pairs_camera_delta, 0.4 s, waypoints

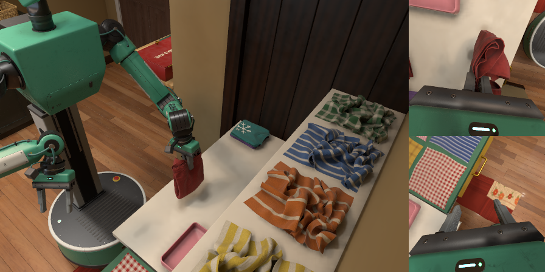R -461 226 937, -2 98 19, -100 -2 -1, 70. L -59 116 1171, 14 82 55, -77 -26 58, 8. Base. Camera 1812, 3 -75 -66

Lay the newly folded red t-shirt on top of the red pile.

R: position x=+4 y=+6 z=+6 rotation rx=+0.4 ry=-6.4 rz=-5.5 | L: position x=+2 y=-1 z=-3 rotation rx=-0.4 ry=-10.7 rz=-6.2 grip=-2 | base forward=+0 left=+0 turn_left=+0.0
